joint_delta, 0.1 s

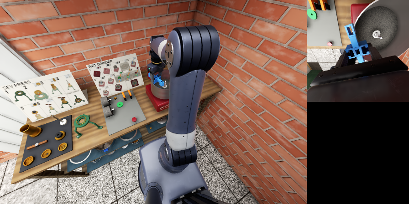R joints 7 28 79 1 74 -32, 512 -50 287, -1 1 -100, 42 -91 -1, 59. Torso joints 541. Base. Camera 10 131 757, 55 -18 -81, -31 -95 0

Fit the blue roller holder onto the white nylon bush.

R555538456498503546490
